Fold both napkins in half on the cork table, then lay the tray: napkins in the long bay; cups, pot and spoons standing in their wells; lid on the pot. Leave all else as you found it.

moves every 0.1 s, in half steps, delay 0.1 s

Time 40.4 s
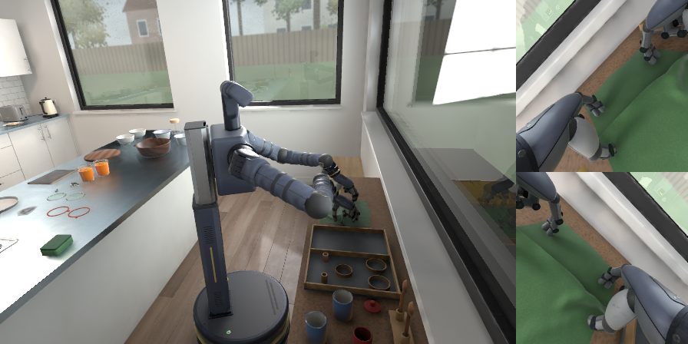C522 R586688557501600500599499489061t515509624i524585625m506585625r490540566l479539559e542627482 L599688603501600500410501544062t515492625i524415625m506415625r491460566l479461559e526649676

R498508500
Rt501500500
hold
Rt501509500i500492500m500492500 Lt500491500i500508500m500508500
Rt501513500i500488500m500488500 Lt500487500i500512500m500512500
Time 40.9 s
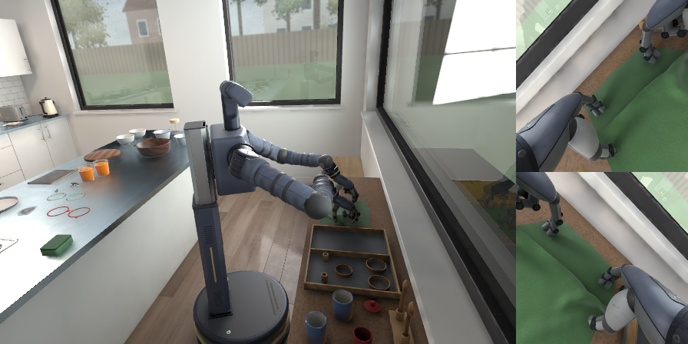C522 R586689557501600500599499489061t514509624i524585625m506585625r490540566l479539559e541627482 L599689603501600500410501544062t515492624i524415625m506415625r491460566l479461559e526649676

Ri500488500m500488500 Li500512500m500512500
Rt501501500 Lt500501500i500512500m500510500
Rt502511499i500497499m500498499r500500499 L502508500t500492499i500503499m500502499
Rt503521497i499494498m500495498r500500497l500500497 Lt501481497i499506498m500505498r500500497l500500498
Rt503528496i499491498m500492498 Lt502472495i499509498m500508497
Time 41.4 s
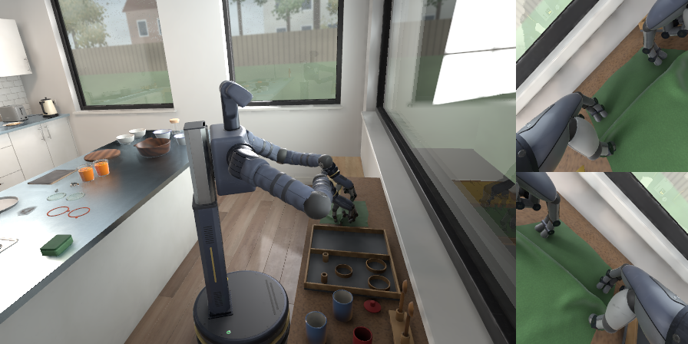C522 R586689558501600500599499490047t514511624i524572625m506572625r490540566l479539559e541627482 L599688603501600500410501544044t515489625i524428626m506430625r491460566l479461559e526649676

Rt503526495i499491498m500492498r500500497l501500497 Lt502474495r500500497l501500497
R504506497500500498500t502519496i500492499m500492499r500500497l501501498 L504506499499500496500t501482496i499508499m500508499r500500497l501499497
R500504500499500494500t501511497i500492499m500493499l501501498 L500504502497500494500t500491498i499508499m500507500
R498502500499500494500t500505499m500494499r500500497l500500498 Lr500500497l500500498
R496502501t499499501i500496500m500497500l500500498 L496504503t500502502i500504500r500500497l500500498
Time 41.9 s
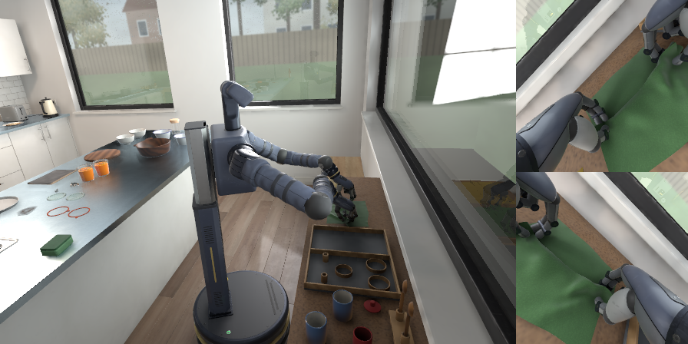C522 R587689557503600500599497490005t517542619i523562623m506561622r490540561l479540555e541628482 L599689602503600499410503544004t517459619i523439623m506440622r491460561l479460555e525650677

Rt499495503i500499501m500500502r500501497l500500498 Lt499505503m500501501l500500498
Rt499493503r500501497l500501498 Lt499507503i501501501m500500502r499499498l500499498
Rt499494503i500500501 L498504500500500500500t499506502
Rt499495502m500500501r500502499 Lr499498500
Rt499495502r500501501l501500501 Lt499505502r500499501l500500501
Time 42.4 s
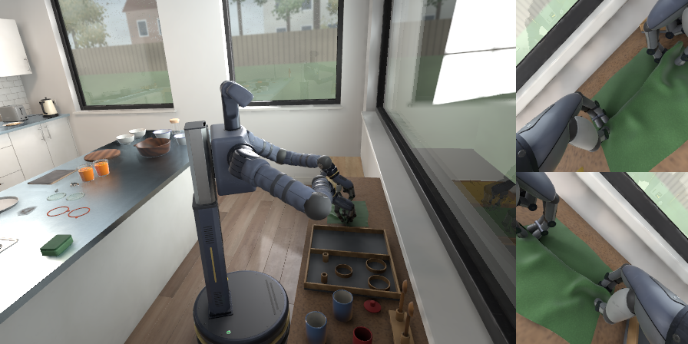C522 R586689557504600500599496490005t516538622i523558624m506559624r490541557l478541552e541628482 L599689603504600498410504544005t516462622i523442624m506443624r490460558l479459552e525650677

Rr500500503l501499503 Li500500501r500499503l500500502
Rt499494502i501501501r500499504 Lt499505502m500499501r500500503l500501503
Rt500498501i500499500m500499500l500499503 L498504500t500501501i500502500m500502500r500500503
R498498500500500498500t500502500i500497500m500497499r499500500l500500501e502494500 L498500500500500498500t500496499i500504499m500504499r499500500l501500500
R498496500499500496500t500504499i499496499m500496499r500501498l500501498 L498496500499500496500t501494498i500505498m500505498r500499497l501499498
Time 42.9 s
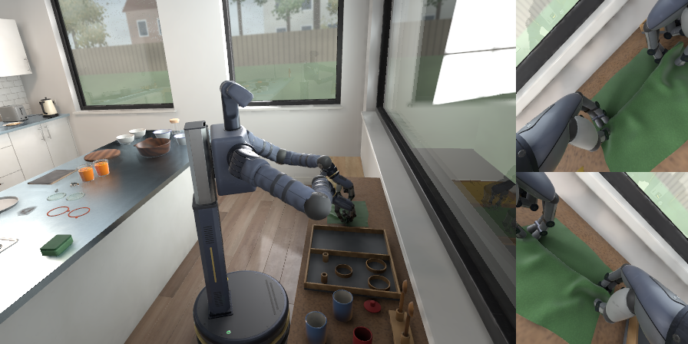C522 R586689557504600500599496490005t516538622i523558624m506558624r490541561l479540555e541628482 L599689603504600498410504544006t515463623i523442625m506443625r490459561l478460555e525650677

R500494500499500492500t500504499m500496499 L498494500497500494500i499504499m500504499e496498511
R498494500499500492500t500504499i500497499m500497499r500501497 L500494500495500493500t500496499l500499498
R498496500498500490500l500501498 L498496500496500490500r500499497l500499498
R498498500499500492500t500504499r500501497 L498498500497500492500i500503499m500502499
R498500500499500494500r500501498l500501498 L500500500497500494500t500496499
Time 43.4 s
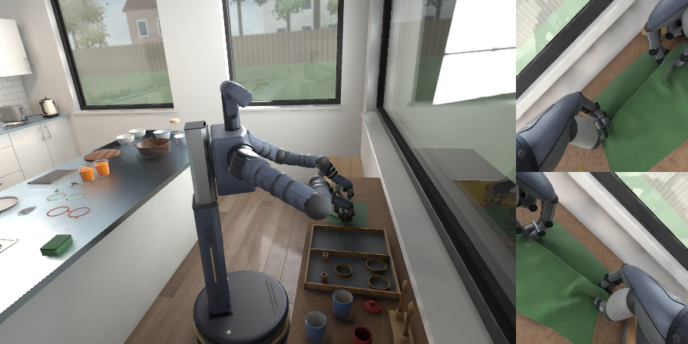C522 R586688557511599499599489490000t516540622i523555624m506555624r490542558l478541553e541628482 L599688603510599496411511543000t516459622i523446624m506447624r490458558l478459552e523651679

R500500500499500496500i499497500 L500500500497500496500l500500499
Rm500497499
R500496500t500505499i499496499 L500496500m499503499
R500490500 L500490500
R500482500m500497499 L500482500
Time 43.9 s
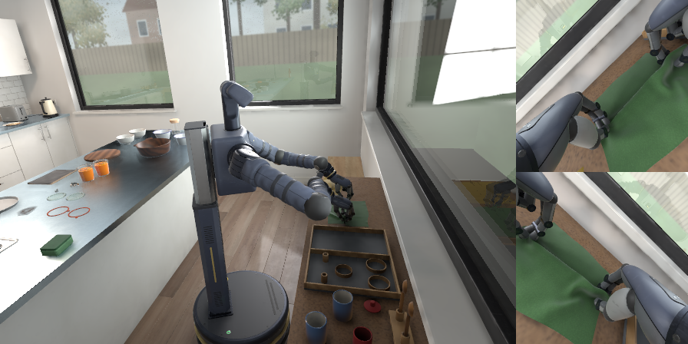C522 R586687557514599498599486490000t516540623i523555625m506554624r490543556l478542551e541628482 L599687603513599494411514543000t516459622i523447624m506448624r490457556l478458551e522652680

R500474500t500506498i500495499m500496499 L500474500
R500472498 L500474502
R500478500 L500478502
R498488500t500507498m499496499 L498486500
hold
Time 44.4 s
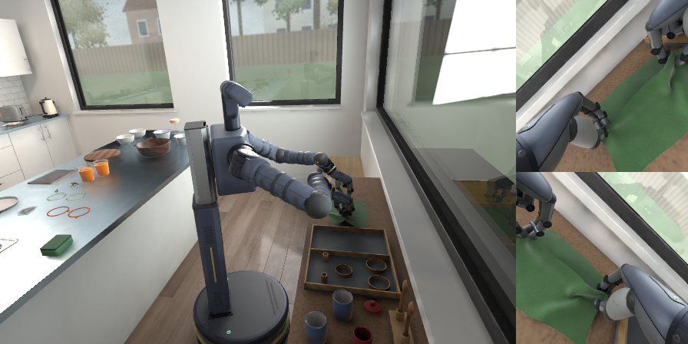C522 R586681557514599498598486490000t516539623i524554625m507554624r490543556l478542551e541626481 L599681603513599494411514543000t515459622i523447624m505448624r490457556l478458551e523649681

R500498500i499495498 L500500500
Rt501508497m500496498
hold
Lt501496499
hold
hold
Li499503499
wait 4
R515476495 L515476495
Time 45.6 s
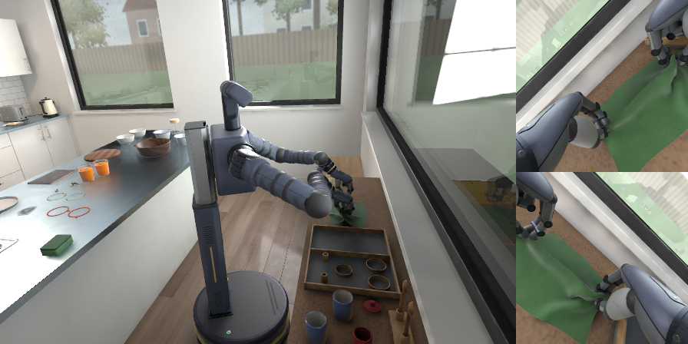C522 R586681557514599498599486490000t515540623i524553625m506553625r490543556l478542551e541626481 L599681603513599494411514543000t515459622i523446624m505448624r490457556l478458551e523649681

R533452490e503468491 L533450492
R544434484e502460489 L547432488
R550428483e503460491 L553428487
R552424483e503462493 L555424487
R552426483e504466497 L553426487
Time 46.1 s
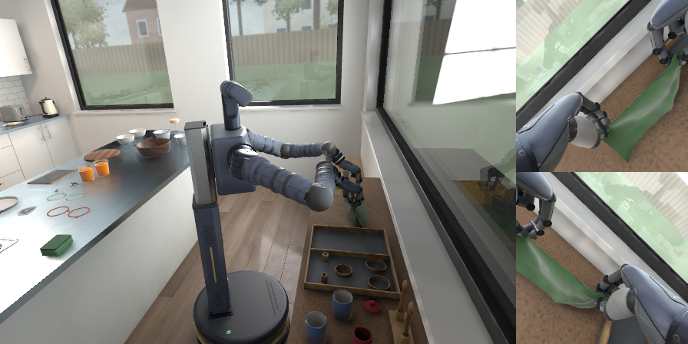C522 R596666554514599498599486490000t515540623i524553625m506553625r490543556l478542551e542618480 L609666600512599494411514543000t515459622i523446624m505448624r490457556l478458551e531641676

R548442484e501476496 L551440487
R542464487e502482498 L545464490
R515512495 L516512497
R485554505 L485554505
R464568512 L466570512
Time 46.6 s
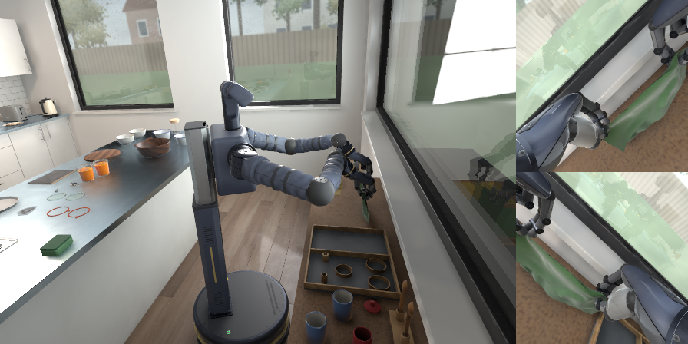C522 R605659551513599498599487490000t515540623i524553625m506553625r490543556l478542551e543613479 L618659598512599494411513543000t515459622i523446624m505448624r490457556l478458551e538633668

R456560514 L458560513
R453554512 L454554514
R453550512 L453550512
R457544511 L455546512e470524529
R459540511 L458540513
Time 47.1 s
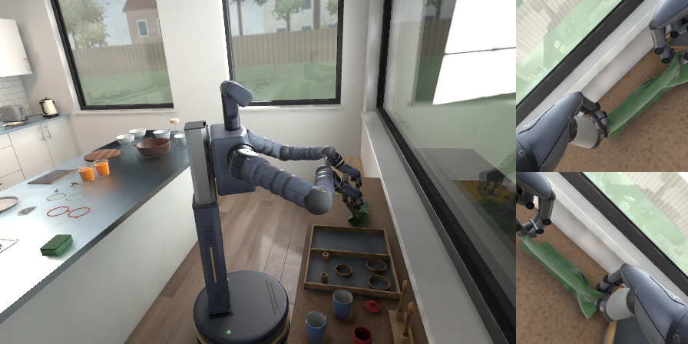C522 R593675554514599498599486490000t515540623i524553625m506553625r490543556l478542551e541621479 L607675601513599494411514543000t515459622i523446624m505448624r490457556l478458551e529644675

R459536511 L460536513
R457534511e501516506 L459536511
R459534511 L459534511
R464530512 L463530510
R479518508 L479516506
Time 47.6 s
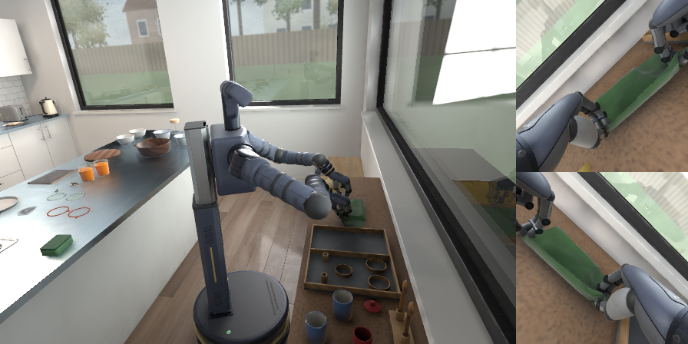C522 R583684558514599498598486490000t515540623i524553625m506553625r490543556l478542551e541627481 L596684604513599494411514543000t515459622i523446624m505448624r490457556l478458551e521651682

hold
R500500498
hold
L500500500
hold
Rt501506498i499497499m500498499l500499501 Lt501497499i500502499m500501499l500500501
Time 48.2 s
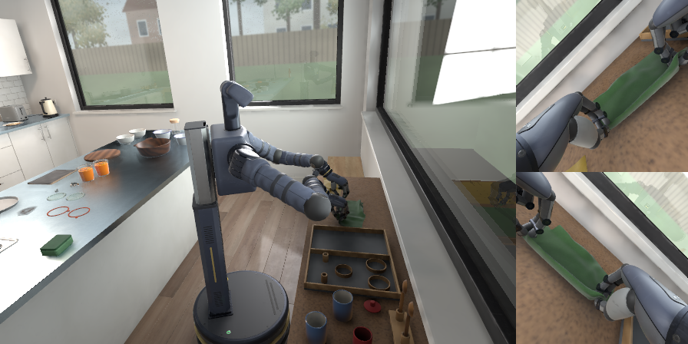C522 R581686558514599498599486490000t515540623i524553625m506553625r490543556l478542551e541628482 L594686605513599494411514543000t515459622i523446624m505448624r490457556l478458551e519652684

Rt501498500i499505500m500505500r500498504l501498502 Lt500505501i500495501m501494501r500501502l500500503
Rt500488501i500513500m500513500r500497508l500499505 Lt500514502i501487501m501486502r500502507l501502506
Rt500485502i500515501m500515501r500498506l500498505 Lt499516502i500485501m501484502r500502505l501502507
Lr500501503
Ri500505500r500500502l500500502 Lr500500502l500501503
Rm500502500r500500502l501500502 Li500499500r500500502
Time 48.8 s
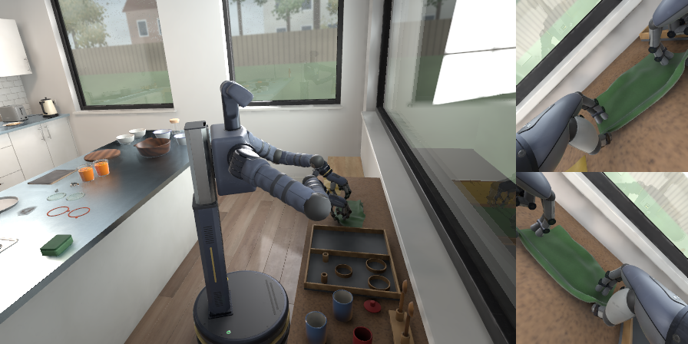C522 R581686558514599498599486490026t515527625i524568626m506568625r490540563l478539556e541628482 L594686605513599494411514543026t515473624i523432625m507432626r490459562l479460558e519652684

Rr500500502 Lt500501500r500500502
Rr500500502l501500502 Lr500500502
Lr500500502
Rl500500501 Lr500500502
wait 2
R479490506 L479490506
R461476511t500496499i500504500m500503500 L461476511t500504500i500496500m500496500
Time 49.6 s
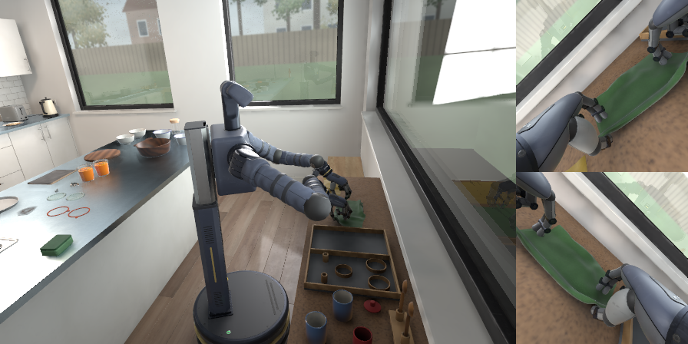C522 R581686558514599498599486490030t515525625i524569625m506569625r490540566l479539559e541628482 L594686605513599494411514543029t515475624i523431625m507431626r490460566l478461559e519652684

R463450510t500493499i500507500m500506500 L465450510t500507500i500493500m500493500
R478430512t500494500e515472506 L478432512
R492436534 L491436532
R500454561501500504500 L502452560503500504500
R507478588 L506478586
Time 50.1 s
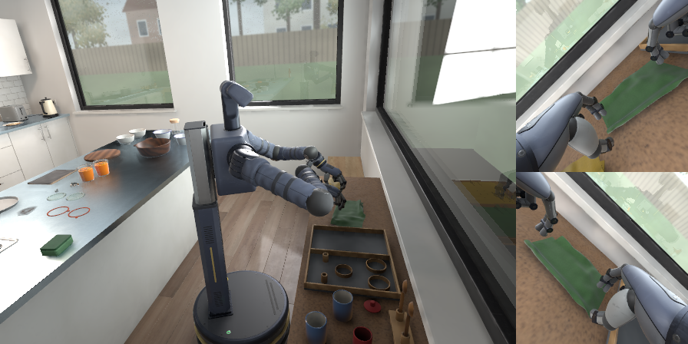C522 R574673562514599499598486490042t515518624i524576625m506575625r490540566l479539559e544625485 L587673609513599494411514543042t515482624i523424625m507424626r490460566l478461559e518648690

R511496602501500504500e552512603 L509498600501500504500e461470559
R510508606501500504500e544510606 L510510604501500506500
R510510606501500504500 L511508604503500506500
R510508604501500504500 L511508604503502506500
R510508604501500506500 L510508604
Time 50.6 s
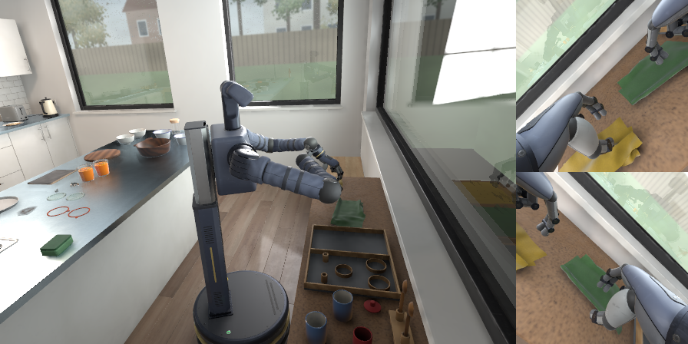C522 R576671589510600499599490490043t515518625i524576625m506575625r490540566l479539559e557628512 L590671635509600496410510543043t515482624i523424625m507424626r490460566l478461559e508640705

R510508606e511502602 L510510606501500504500
R510510606501500504500 L510510604503500504500
R510508604501500504500 L511508604503500504500
R509508600501500504500 L511508602503500504500
R507508592503500504500e489490589 L509506592503500504500
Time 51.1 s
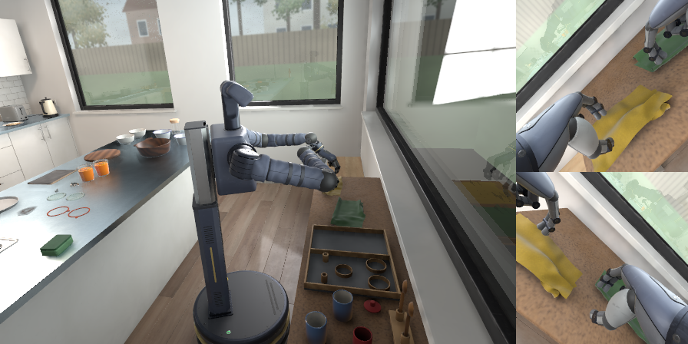C522 R579674620504600499599496489043t515518625i524576625m506575625r490540566l479539559e558630546 L593674667505600498410505544043t515482624i523424625m507424626r490460566l478461559e497633714

R507506578e492472572 L507506576503500504500
R505502544502500500500e497474541 L503504544
R502500512 L500500514
hold
hold
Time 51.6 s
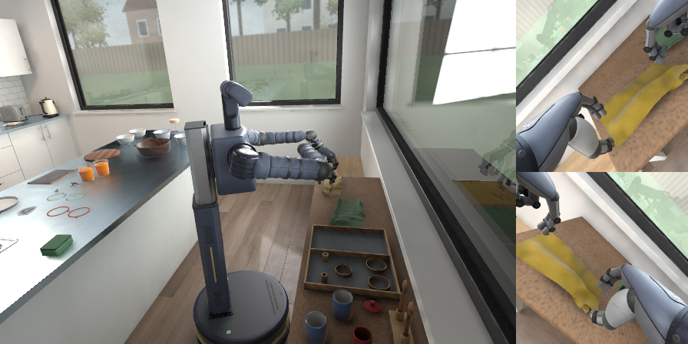C522 R580675634503600499599497489043t515518625i524576625m506575625r490540566l479539559e557626556 L594675680503600499410503544043t515482624i523424625m507424626r490460566l478461559e496632715

hold
hold
R528506497t500495500i500504500m500505500 L523508494500498502500t500505500i500496500m500496499
R556514493500498502500 L547514488
R569518490501496504500 L556518484500498502500
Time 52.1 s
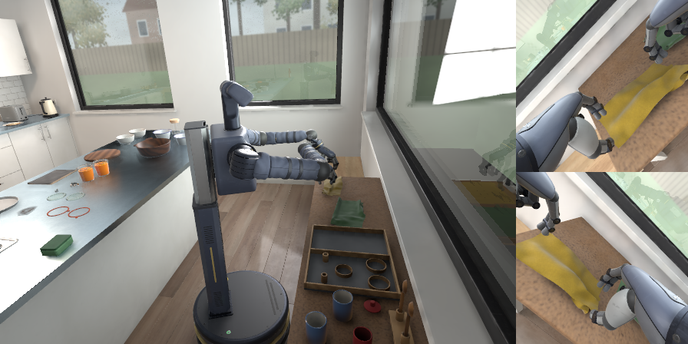C522 R582675634503600500599497489044t515517625i524577625m506576625r490540566l479539559e557626555 L595675680502600499410502544045t515483624i523423625m507423625r490460566l478461559e498633714

R563518491 L553516487502498502500
R536508496 L529510493
R510500498 L508500499500498500500
R498498500
hold
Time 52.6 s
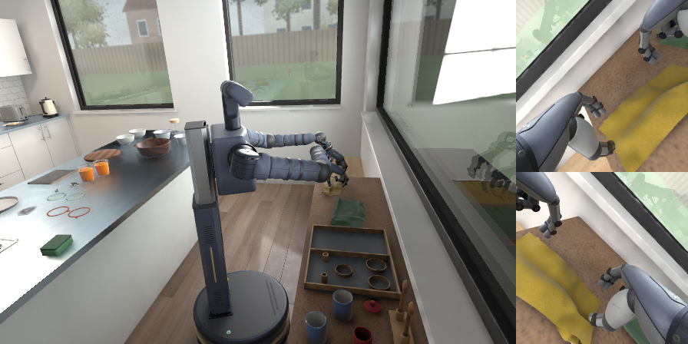C522 R595679632501600500600499491052t515513625i524580625m506580625r490540566l479539559e557626554 L606679677500600500409500542051t515487624i523420625m507420625r490460566l478461559e507635708

R500504500 L500504500
R500524500 L500526500
R500544500e494516503 L500544500
R500544500 L500544500
R500532500 L500532500
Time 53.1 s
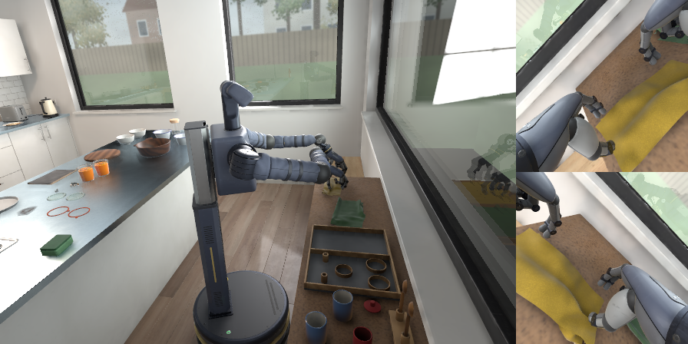C522 R594684632501600500600499491052t515513625i524580625m506580625r490540566l479539559e557628554 L606684677500600500409501542052t515487624i523420625m507420625r490460566l478461559e507637707

R498522500 L500522498
R498516498 L500516498
hold
hold
R502510500 L500508502t502500500
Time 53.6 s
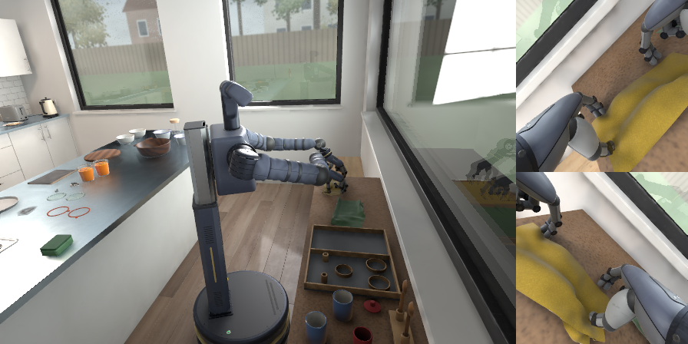C522 R594688632501600500600499491050t515515624i524580625m506580625r490540566l479539559e556631555 L606688677501600500409501542052t514487624i523420625m507420625r490460566l478461559e507639706

Rt500503500i500499500m500499500 Lt502494500i500502500m499502500
Rt501509499i499496500m500496499r500500498l500500499 Lt502485498i500506499m499506499r500500498l501499498
Rt500504500i500499500m500498500r500500499l501500500 Lt502476496i499511499m499510498r500500497
Rt501510499i500496500m500496499r500500498l500500499 Lt502474495i499512499m500511498l501499497
Rt501502500i500499500m500500501r500500501l500500501 Lt502479495i499512498m500511498r500500497
